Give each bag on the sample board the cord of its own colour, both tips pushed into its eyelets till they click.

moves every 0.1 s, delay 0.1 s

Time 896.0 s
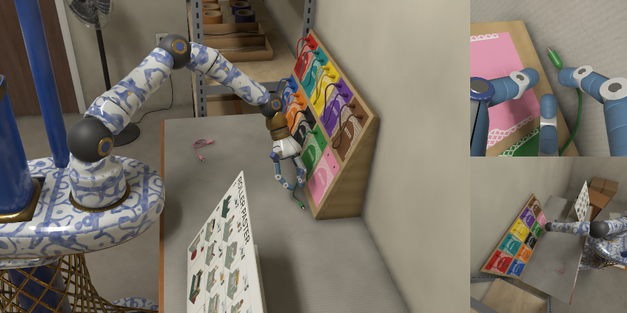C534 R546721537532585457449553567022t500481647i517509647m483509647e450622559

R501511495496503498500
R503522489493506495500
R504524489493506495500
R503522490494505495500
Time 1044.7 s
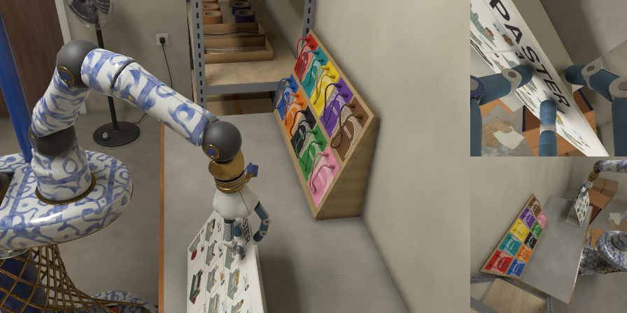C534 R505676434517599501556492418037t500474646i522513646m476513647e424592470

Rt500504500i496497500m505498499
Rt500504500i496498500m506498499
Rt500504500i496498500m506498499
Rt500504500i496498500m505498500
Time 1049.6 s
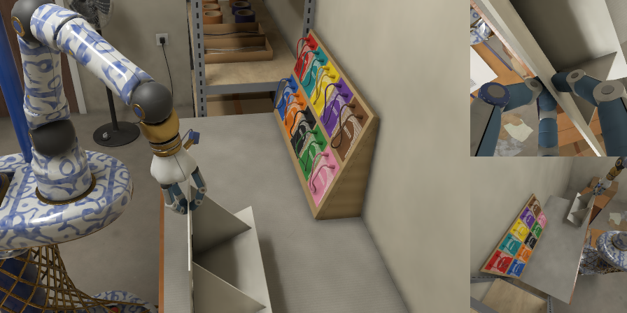C534 R474660443517598501557491418000t500494645i510506645m494503645e400575489

R494499535501499500500
R494499535
R493498535
R493498534
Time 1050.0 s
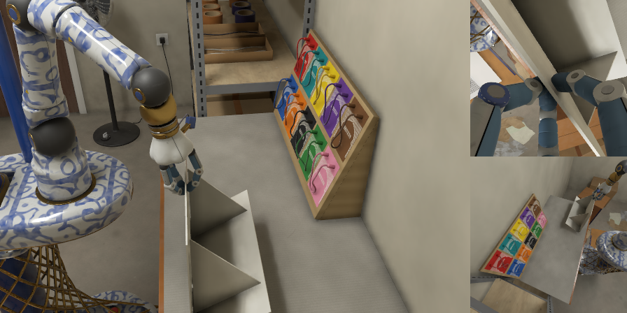C534 R471660459517598501557491419000t500494645i510506645m494503645e394573498

R494499534
R494499535
R494499535501499500500
R494499535
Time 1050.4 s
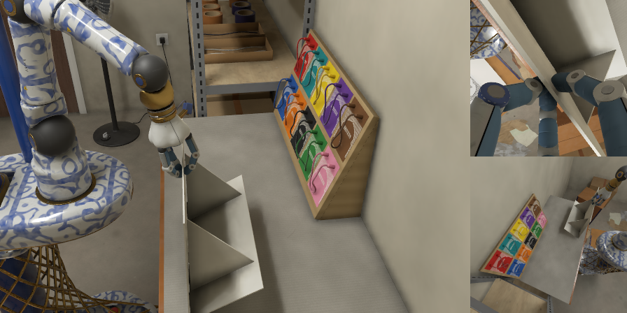C534 R468660475517598501557491419000t500494645i510506645m494503645e387572507

R494499534e487500520
R494498534500499499500
R493499535
R493499535
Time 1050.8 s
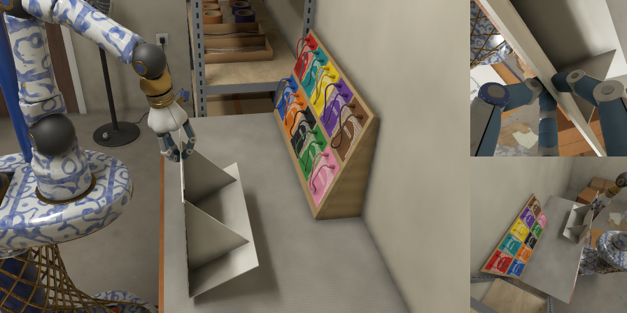C534 R465660490518598501558490419000t500494645i510506645m494503645e381572516

R494499534
R494499534
R494499535501499500500
R494499535
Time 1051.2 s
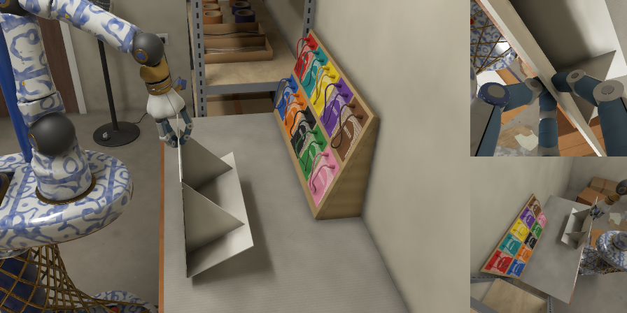C534 R462660506518598501558490419000t500494645i510506645m494503645e375573522

R494499534
R494499533
R495499528501499500500e493503508
R497499521
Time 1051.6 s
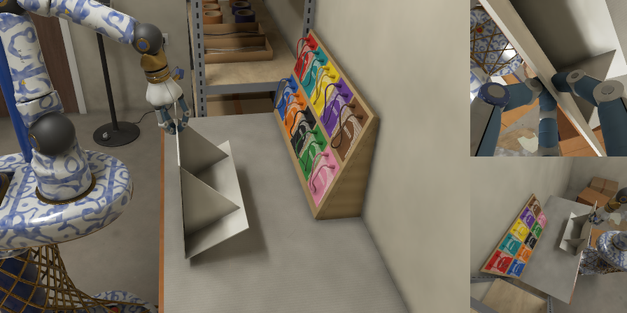C534 R459660521518598501559490420000t500494645i510506645m494503645e370574525

R499505511
R500512502
R502513500
R505510500
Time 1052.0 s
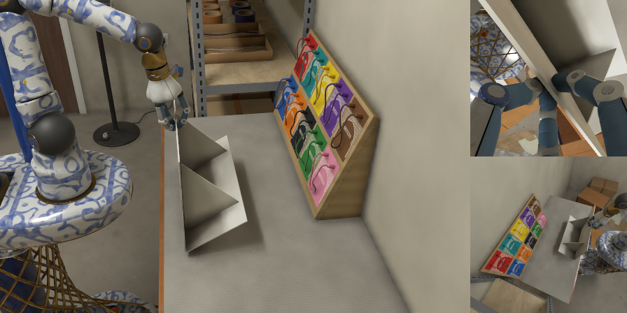C534 R458663527517598502560491420000t500494645i510506645m494503645e371575526

R510507501
R515505501
R520505502
R525504503
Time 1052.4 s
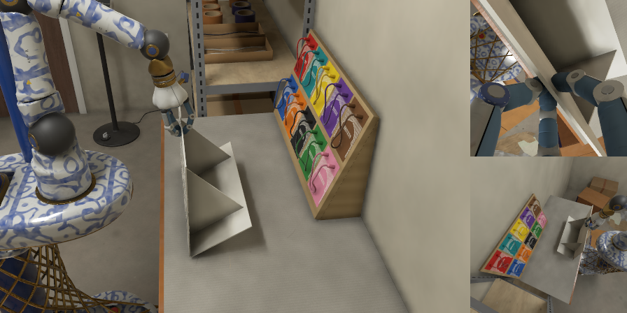C534 R462667528517599502560491420000t500494645i510506645m494503645e377573522

R526506503
R526508503
R526511503t500516490
R525513503500500500500i479488486
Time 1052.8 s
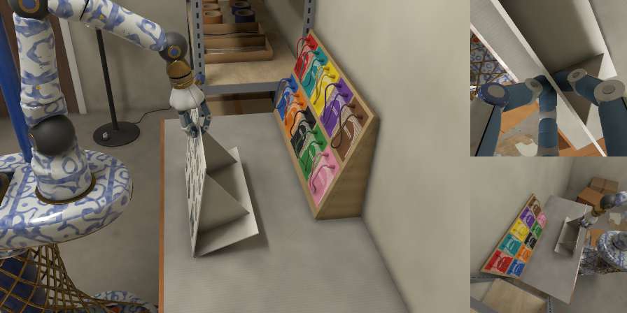C534 R474668529517599502560491420000t500495645i511506645m494503645e392572509

R521512503500500504500e543512467
R515511502499500508500
R508509500499500506500
hold
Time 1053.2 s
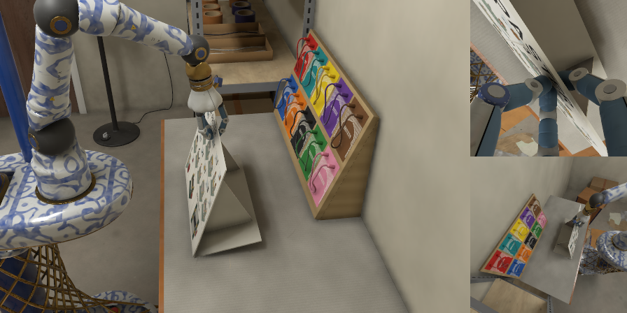C534 R484671530511599502560495420001t500495645i512507645m494503645e411576495

hold
R500499500
hold
hold
